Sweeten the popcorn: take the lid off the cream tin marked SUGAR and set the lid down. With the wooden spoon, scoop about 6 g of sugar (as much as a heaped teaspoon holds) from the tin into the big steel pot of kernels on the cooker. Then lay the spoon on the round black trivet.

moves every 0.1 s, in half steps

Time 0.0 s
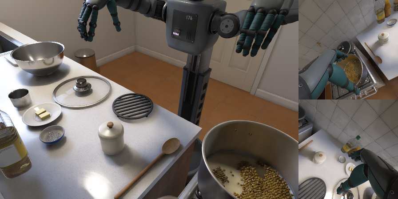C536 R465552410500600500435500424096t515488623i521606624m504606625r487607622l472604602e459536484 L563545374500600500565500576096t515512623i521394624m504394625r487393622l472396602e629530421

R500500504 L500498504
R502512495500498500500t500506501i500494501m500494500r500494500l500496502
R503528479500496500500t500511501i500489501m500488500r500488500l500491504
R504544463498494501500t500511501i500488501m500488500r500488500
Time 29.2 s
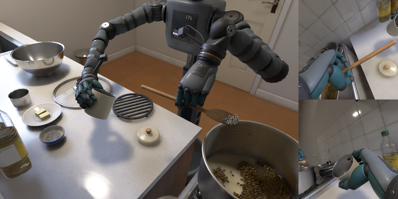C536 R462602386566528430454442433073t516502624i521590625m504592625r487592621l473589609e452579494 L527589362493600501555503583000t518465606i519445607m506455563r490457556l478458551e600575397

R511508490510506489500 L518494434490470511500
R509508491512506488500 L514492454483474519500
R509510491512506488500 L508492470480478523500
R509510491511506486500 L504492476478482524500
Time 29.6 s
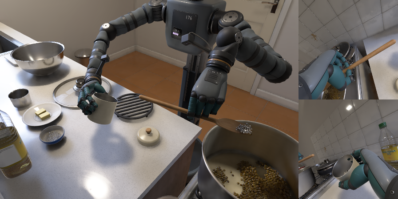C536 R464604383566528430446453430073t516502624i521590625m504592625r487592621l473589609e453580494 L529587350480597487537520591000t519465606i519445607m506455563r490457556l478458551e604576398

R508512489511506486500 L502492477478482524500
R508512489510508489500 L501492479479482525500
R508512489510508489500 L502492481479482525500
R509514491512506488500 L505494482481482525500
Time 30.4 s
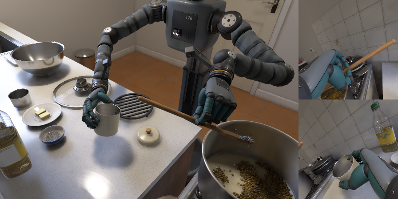C536 R467612377564528429432477430073t515503624i521590625m504592625r487592621l473589609e455583491 L530584339456575450499555584000t519465606i519445607m506455563r490457556l478458551e612583404

R512518492510508489500 L509492487481482525500
R510522493510506489500 L510492489480482523500
R506522495512506488500 L512494488480480523500
R508522494512506488500 L512496488479480525500
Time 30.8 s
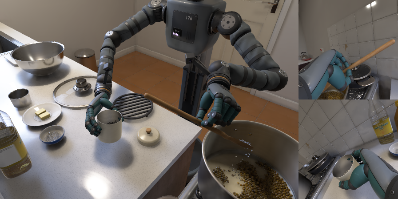C536 R469617374563529428427490432073t515503624i521590625m504592625r487592621l473589609e458587489 L532582335452558434477564573000t519465606i519445607m506455563r490457556l478458551e611589406

R508522494510506489500 L513496490479482525500
R507524497508506489500 L514496491480482523500
R506524499506504493500 L516496492480482523500
R504526500505502496500 L517496494478482524500e474534515
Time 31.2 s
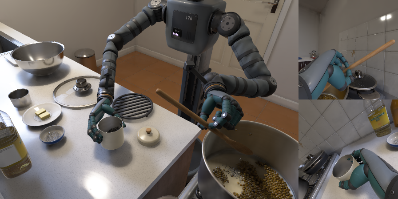C536 R470623373563529428425499434073t515503624i521591625m504592625r487592621l473589609e461590487 L535581332453537420455568558000t519465606i519445607m506455563r490457556l478458551e607598410

R504520500503502496500 L519498493480482523500e473528513
R504518503 L517500494483484521500e472526511
R504516505 L516500497486486518500t502481490
R503510505 L513500499486488513500
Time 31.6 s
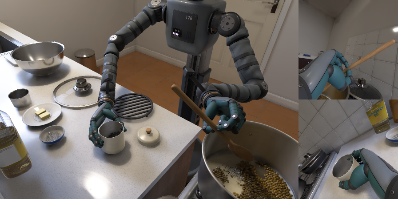C536 R470627372563529428424501435073t515503624i521591625m504592625r487592621l473589609e463590484 L539581330458521411440566544000t519465606i519445607m506455563r490457556l478458551e602604413

Rt502532497m500492500 L507498501
L502498504497498504500
hold
hold
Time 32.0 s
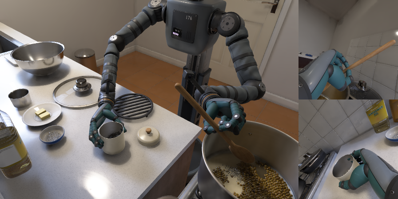C536 R470628372563529428424501435073t515503624i521591625m504592626r487592621l473589609e463590484 L539580330460517410437566541000t518465606i519445607m506455563r490457556l478458551e601605414

hold
hold
hold
R501496506 L498496505
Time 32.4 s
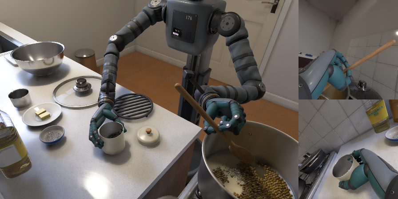C536 R470628372563529428424501435073t515503624i521591625m504592626r487592621l473589609e463590484 L539581330460517410437566541000t518465606i519445607m506455563r490457556l478458551e601605414

hold
L498498505
hold
hold
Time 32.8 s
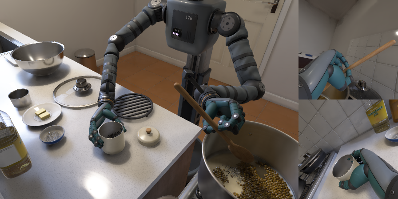C536 R470628372563529428424501435073t515503624i521591625m504592626r487592621l473589609e463590484 L539580330460517410437566541000t518465606i519445607m506455563r490457556l478458551e601605414

R502498504t501519500i500489501m500495500r500497500 L494484507503506492500
Rt500503500i500498500m500499500r500499500 L484470514508514485500
Rt500499500i500501500m500501500r500501500l500501500 L473464522510520480500
Rt500499500i500502500m500502500r500502500l500502500 L461468529511522477500
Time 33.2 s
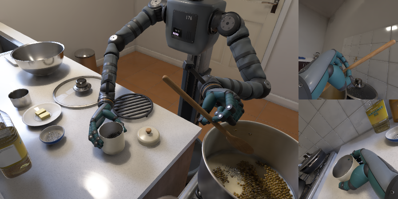C536 R470628372563529428424501435077t515500624i521592625m504593626r487593621l472590609e463590484 L534575333453528417450570552000t518465606i519445607m506455563r490457556l478458551e604602411

Rt501499500i500502500m500502500r500503500l500502499 L452476538512522474500e502470477
Rt501499500i500503500m500503500r500503500l500502499 L445484543512524474500e496472478
Rt501493500i500507500m500507500r500507500l500507497 L442490547513524476500e488478479
R501498506t500488499i500511499m500512500r500510500l499514494 L442494550513524476500e480482481
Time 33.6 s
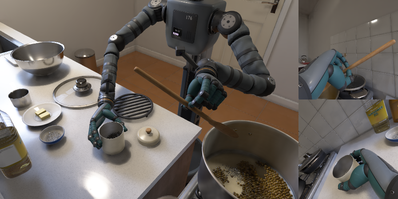C536 R470628372563529428424501435088t515495624i521598626m503598626r487599621l473591608e463590484 L522573342446545429474571565000t518465606i519445607m506455563r490457556l478458551e603596407

R494494516i500509499r501507500 L441500554512524474500e475484481
R484490527i500505499r500506500l499508496 L440506559512524474500e470488483
R475488536r500503500l499505497 L439514564513524476500e466492485
R471482542l500503498 L441518567513524476500e463494487
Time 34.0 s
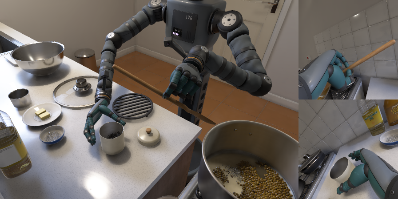C536 R466626377563529427424501435096t515488623i521606624m503606626r487607621l472603603e459588488 L508576356445562444500567575000t518465606i519445607m506455563r490457556l478458551e597593403

R465478547 L445524570512524474500e460498490
R458474551 L448528573512524474500e458500491
R457472554l500499501 L452534576513522476500e457502494
R458468551 L453538579511522477500e454504497
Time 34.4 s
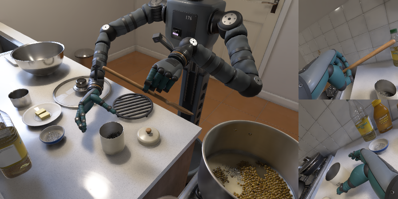C536 R456620388562529427424501435096t515487623i521605624m503606626r487607621l472604602e452582498 L497584372450577460525557578000t518465606i519445607m506455563r490457556l478458551e589593401

R457466549500502500500l500500501 L457542582511524477500e454506502
R456468547 L461546582513524476500e454510506
R458466546 L465550581513522476500e455508508
R457464545498500501500 L468554582511520477500e456510510
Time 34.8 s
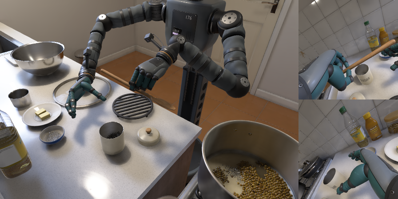C536 R445613398562529427423501436096t515487623i521605624m503606626r487607621l472603603e447573506 L489595390459588476547543577000t518465606i519445607m506455563r490457556l478458551e579595402

R455464545l500502499 L472556582512520479500e459514512
R455464545500502500500 L477558582512522479500
R456466543 L480560580512520479500
R460468541 L482562579512520479500
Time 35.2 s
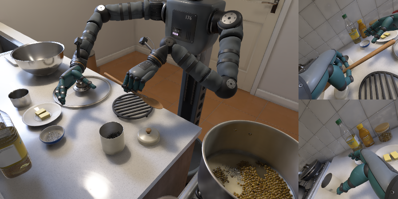C536 R435606407561529426423501437096t515487623i521605624m503606626r487607621l472605602e445564513 L483609409471595489565528571000t518465606i519445607m506455563r490457556l478458551e571598406

R462470538 L485566576510520480500
R469474532500502500500 L487568575510520480500
R477478526 L489570571512520479500
R483484519 L493570565510518480500e479514521
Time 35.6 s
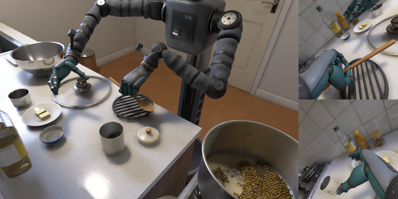C536 R428601414560529425422501438096t515487623i521605624m503606626r487607621l472605602e444559517 L481624425487599500578510562000t518465606i519445607m506455563r490457556l478458551e564603412

R492492511 L495566551508514485500
L496558535505510491500
L499546521
L502530510
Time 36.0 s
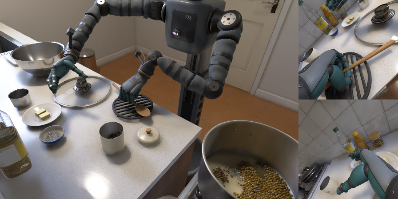C536 R427600414560529425422501437096t515487623i521605624m503606626r487607621l472605602e444558518 L480636432493600504582504557000t518465606i519445607m506455563r490457556l478458551e563606415

R504498500 L504516503
hold
L503500501502500499500
L503498501
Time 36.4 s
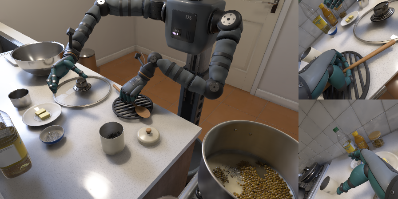C536 R427600414560529425422501437096t515487623i521605624m503606626r487607621l472605602e444558518 L480638432493600505582503557000t518465606i519445607m506455563r490457556l478458551e563607416

hold
hold
hold
R505498497 L504498498
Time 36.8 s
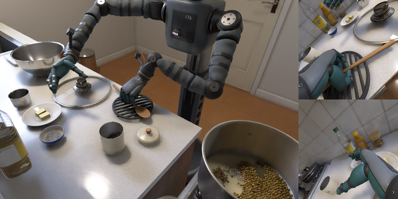C536 R427600414560529425422501437096t515487623i521605624m503606626r487607621l472605602e444558518 L480638432493600505582503557000t518465606i519445607m506455563r490457556l478458551e563607416

L505500497
L505500497
R504500500
hold
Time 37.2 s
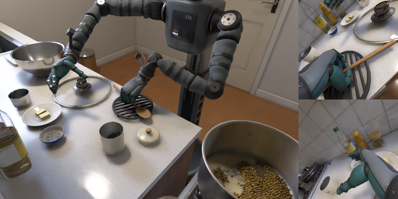C536 R427600414560529425422501437096t515487623i521605624m503606626r487607621l472605602e444558517 L480638432493600505582503557000t518465606i519445607m506455563r490457556l478458551e564607416

hold
Lt501489495i503512492
Lt500499500i500502500
Lt500501500i500499500
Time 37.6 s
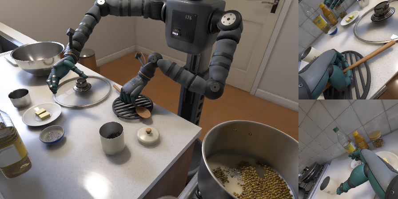C536 R427600414560529425422501437096t515487623i521605624m503606626r487607621l472605602e444558517 L480638432493600505582503557001t518466606i519445608m506455563r490457556l478458551e564607416

Lt500501500i500499500
Lt500502500i500499499
Lt500503501i500498499
Lt500508501i499490500m500501504r500501502l500501501
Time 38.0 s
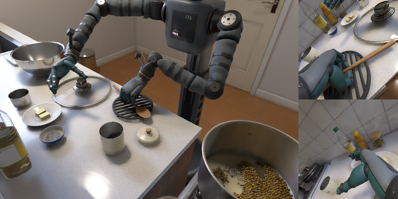C536 R427601414560529425422501437096t515487623i521605624m503606626r487607621l472605602e444558517 L480638432493600505582503557004t518468606i519442607m506455563r490457556l478458551e564607416

Lt499511500i498486500m500501506r500502506l500502505
Lt499512500i499490500m500500506r500501504l500501504
Lt498510500i499496500m500500506r500503504l501502504
L503492501t498507500m500500505r500502504l501501504
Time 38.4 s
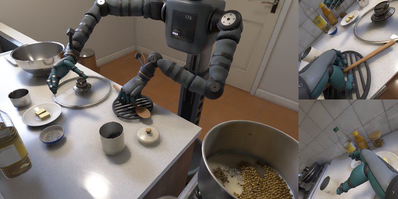C536 R427600414560529425422501437096t515487623i521605624m503606626r487607621l472605602e444558517 L480637432493600505582503557022t517481606i517430607m506456571r490460561l478461556e564607416

L503476501m500500504l501501504
L502458499t500497500
L503444501t501493500m500500501r500500502
L503436501m500500501l500500501
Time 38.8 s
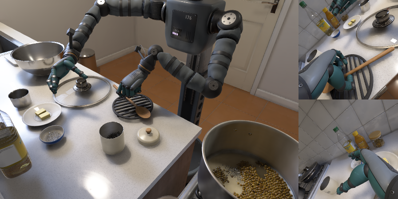C536 R427600414560529425422501437096t515487623i521605624m503606626r487607621l472605602e444558517 L480628432493600505582503557020t517478606i517430608m506456574r490461565l479461559e561605415

L503434501t501496500r500499501e472470487
L503440501r500499501
L503452501t500499500
L503468501
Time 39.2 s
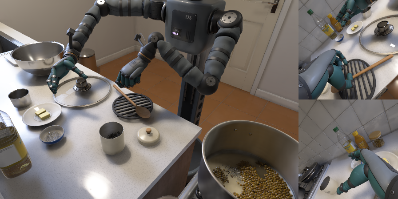C536 R427600414560529425422501437096t515487623i521605624m503606626r487607621l472605602e444558517 L480616432493600505582503557017t517475606i517430608m506456574r490460566l479461560e556600412

L503484501
hold
hold
hold
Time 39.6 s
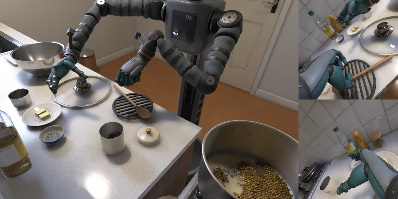C536 R427600414560529425422501437096t515487623i521605624m503606626r487607621l472605602e444558517 L480615432493600505582503557017t517475606i517430608m506456574r490460566l479461560e555599412

hold
hold
hold
hold
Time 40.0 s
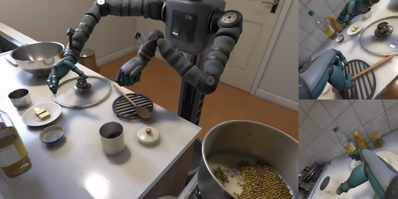C536 R427600414560529425422501437096t515487623i521605624m503606626r487607621l472605602e444558517 L480615432493600505582503557017t517475606i517430608m506456574r490460566l479461560e555599412

hold
hold
hold
hold
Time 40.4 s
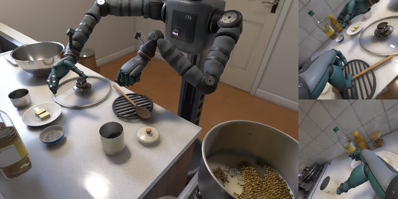C536 R427600414560529425422501437096t515487623i521605624m503606626r487607621l472605602e444558517 L480615432493600505582503557017t517475606i517430608m506456574r490460566l479461560e555599412

hold
hold
hold
hold
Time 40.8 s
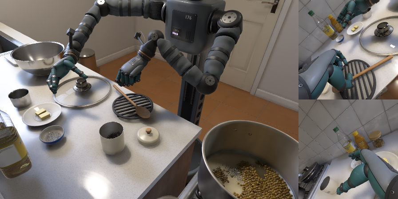C536 R427600414560529425422501437096t515487623i521605624m503606626r487607621l472605602e444558517 L480615432493600505582503557017t517475606i517430608m506456574r490460566l479461560e555599412

done
